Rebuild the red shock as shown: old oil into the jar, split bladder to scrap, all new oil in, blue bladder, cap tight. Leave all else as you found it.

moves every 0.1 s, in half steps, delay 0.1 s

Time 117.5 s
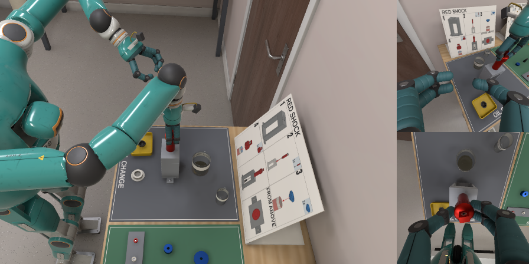C551 R491689398500600500505500400028t500478645i512522647m488523647e448643338 L475672448575557466459500409031t500525630i512477630m488477631e391639530

R498500498498616500500
R498500498498618500500
R498500498500618500500
R498500498500616500500
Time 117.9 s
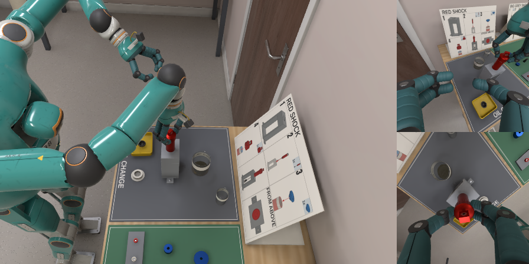C551 R491690398500600500420500441028t500478645i512522647m488523647e448642337 L475672448575557466459500409031t500525630i512477630m488477631e391639530

R498500500500616500500e500506500
R498500500498616500500
R496500500498616502500
R496500502500616500500
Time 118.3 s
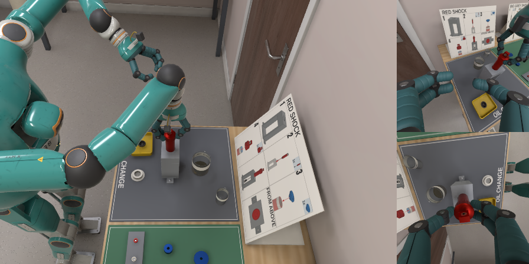C551 R490690397500600500403500523028t500478645i512522647m488523647e448643337 L475672448575557466459500409031t500525630i512477630m488477631e391639530

R498500502500616500500
R498500502500616500500
R498500502500616500500
R500500502500618502500t500516495m500486496
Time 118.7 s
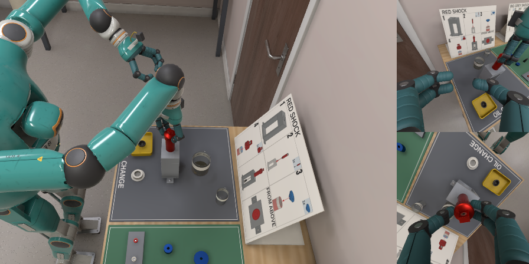C551 R490690398500600500445500583028t500478645i512522647m488523647e448643337 L475672448575557466459500409031t500525630i512477630m488477631e391639530

R500500502500612502500
R500500504498588500500
R500500502498558500500t500512496i500491497m500489497
R500500502500532500500t500504499i500497499m500497499
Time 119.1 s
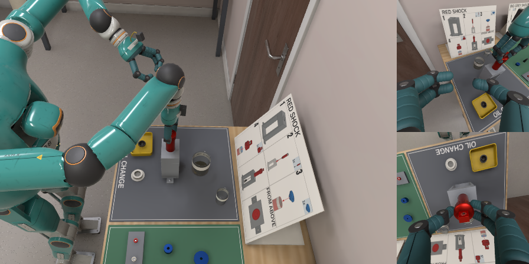C551 R490690398500600500514500599028t500477645i512521647m488523647e448642338 L475672448575557466459500409031t500525630i512477630m488477631e391639530

R500500500502506500500t500499500i500501500m500501500
R500500498502460500500t500498500i500502500m500503500
R500502498500416500500t500497500i500504500m500504500
R500502498500392500500t500497500i500504500m500504500
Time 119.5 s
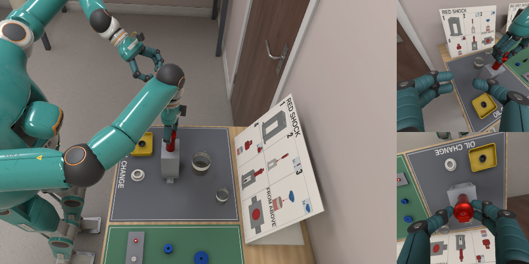C551 R490690398500600500502500600033t500475646i512523647m488525647e448642337 L475672448575557466459500409031t500525630i512477630m488477631e391639530

R500500498500384500500
R500500496502382500500m500501500
R500500496502382500500
R502500498500380500500i500501500
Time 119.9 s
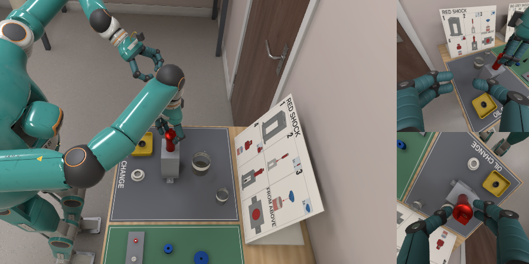C551 R490690397500600500425500567038t500472646i512527647m488528647e448642337 L475672448575557466459500409031t500525630i512477630m488477631e391639530

R502498498500380500500
R502500500500382500500t500499500
R502500500502382500500
R502500500502380500500
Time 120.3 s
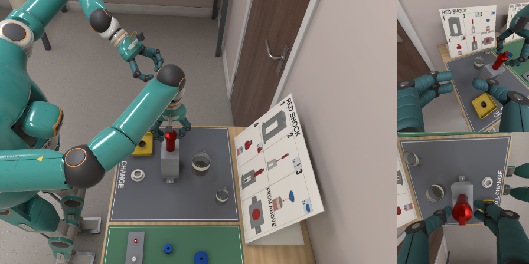C551 R490690397500600500401500484039t500472646i512527647m488528647e448643337 L475672448575557466459500409031t500525630i512477630m488477631e391639530

R502500500500380500500
R502500500500380500500
R502500500502380500500
R502500502502380500500
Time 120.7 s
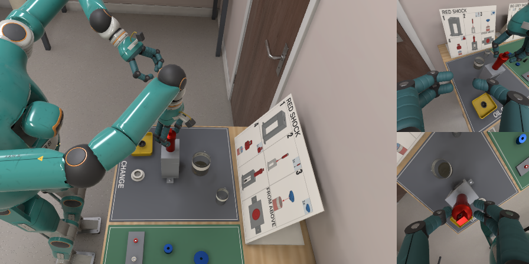C551 R491690397499600500451500413040t500471646i512527647m488528647e448643338 L475672448575557466459500409031t500525630i512477630m488477631e391639530

R502500502502382498500
R500500502500382498500
R498500500500380500500
R498500502500380500500
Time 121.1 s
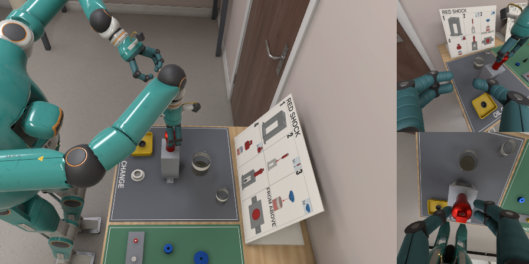C551 R491690398500600500547500412040t500471646i512527647m488528647e448643338 L475672448575557466459500409031t500525630i512477630m488477631e391639530

R500500500502382500500
R498500500502382500500
R498500500500380500500
R498500500500380500500
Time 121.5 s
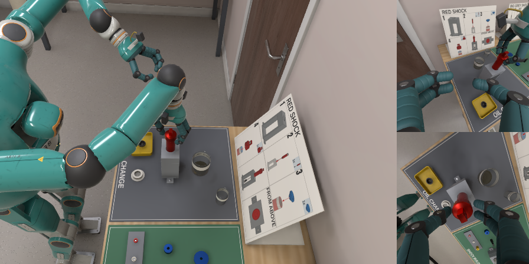C551 R490690398500600500595500470040t500471646i512527647m488528647e448643338 L475672448575557466459500409031t500525630i512477630m488477631e391639530

R498500500500382500500t500505500i500495500m500495500
R498500500502388500500t500512500i500488500m500487500
R498500500502402500500t500504499i500496499m500496499
R498500500500440500500t500508497i500493498m500494498
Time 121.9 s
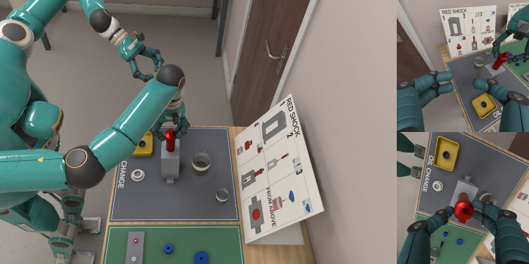C551 R490690398500600500585500552030t500476646i512524648m488523647e448643337 L475672448575557466459500409031t500525630i512477630m488477631e391639530

Rt500513494i500489495m500491496
Rt500515494i500488495m500490496
R500498500500500500500t500516495i500486496m500488497 L500500500
hold
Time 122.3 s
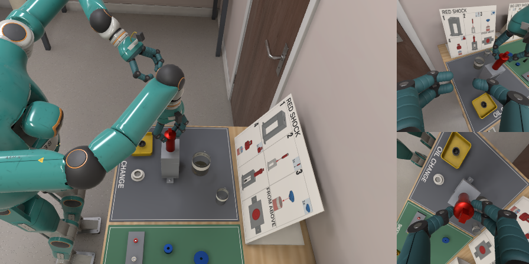C551 R490690398500600500575500566029t500477645i512523646m488522646e448644337 L476673448575557466459500409031t500525630i512477630m488477631e391639530

Rm500489497
hold
R500498500500502500500
R500500500500522500500
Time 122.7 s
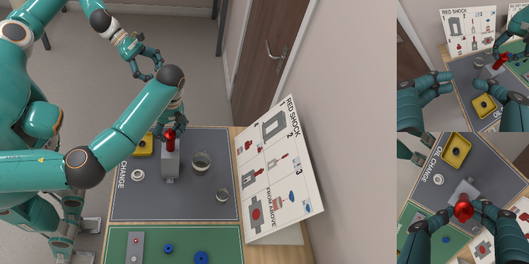C551 R490690398500600500575500566028t500477645i512523647m488522646e448644337 L476672448575557466459500409031t500525630i512477630m488477631e391639530

R498500500500558500500
R498500500500590500500e502506502
R498498502500608502500
R500500502500616502500
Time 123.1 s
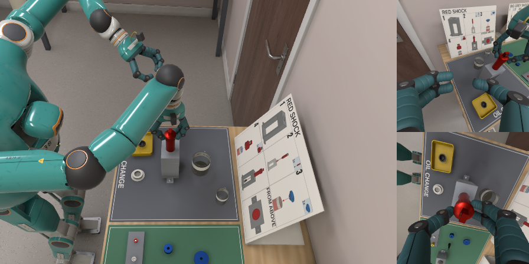C551 R490690398500600500597500523028t500477645i512523647m488522646e448644337 L476673448575557466459500409031t500525630i512477630m488477631e391639530

R500500502498618500500
R500500502498618500500
R500500502500620500500
R502498502500620500500
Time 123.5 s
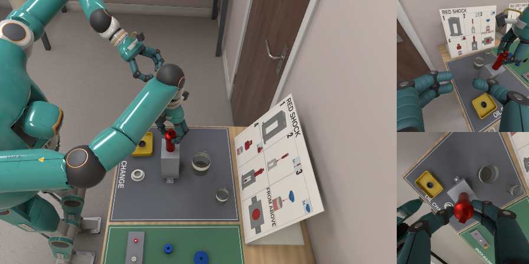C551 R490690398500600500579500439028t500477645i512523647m488522646e448644338 L476673448575557466459500409031t500525630i512477630m488477631e391639530

R502498502498620500500
R502500502498620500500
R502500500500620500500
R502498500500620500500
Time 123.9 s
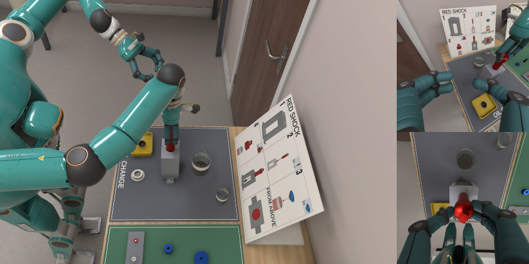C551 R490690399500600500491500400028t500477645i512523647m488522646e448643338 L476673448575557466459500409031t500525630i512477630m488477631e391639530

R502500498498620500500
R502500498498620500500
R502498498498620500500
R502498498500620500500
